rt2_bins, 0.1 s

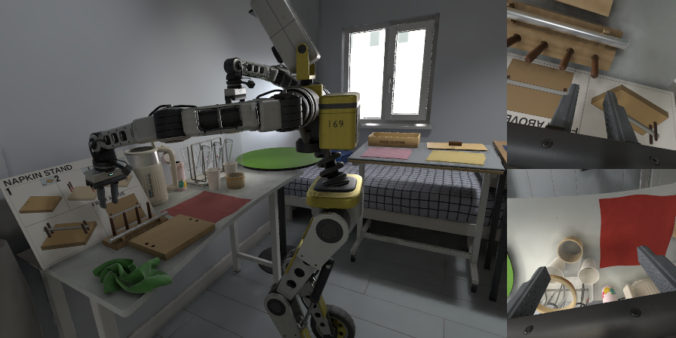R 374 -150 1107, 0 0 -100, 0 100 0, 110. L 625 352 897, 19 -3 -98, 15 99 0, 32. Base. Camera -188 1001 1240, 39 -88 -28, -92 -38 -7

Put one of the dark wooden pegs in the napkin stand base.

0 128 128 128 128 128 128 0 129 128 126 128 126 127 181 128 128 128
